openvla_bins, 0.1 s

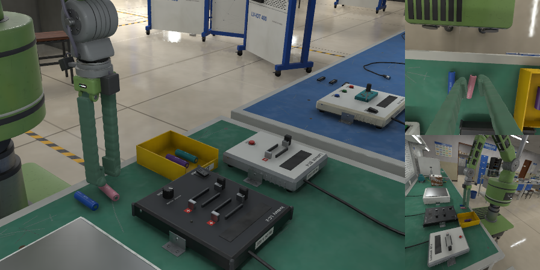R -211 78 902, -2 90 43, 48 -37 79, 25. Camera 519, 3 -90 -44

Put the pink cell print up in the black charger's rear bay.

128 128 128 127 145 136 46
